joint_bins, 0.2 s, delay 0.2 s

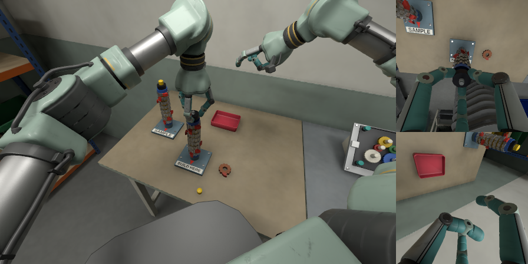R joints 115 76 -92 104 115 -77 32, 550 -408 312, 66 24 -71, 67 24 71, 55, tips 0 28 102, 34 19 147, -35 20 147. L joints 96 -17 -70 60 141 -141 -146, 466 -169 234, -2 1 -100, -15 -99 -1, 27, tips 0 21 145, 19 -11 145, -19 -11 145. Torso joints 313. Base. Head -22 45. Camera 101 -34 550, 65 -27 -71, -38 -93 0

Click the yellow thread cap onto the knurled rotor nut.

128 128 128 128 128 128 128 99 128 128 128 128 128 128 128 128 128 128 128 128 128 128 128 128 63 128 130 128 130 127 128 127 127 128 128 128 128 128 128 128
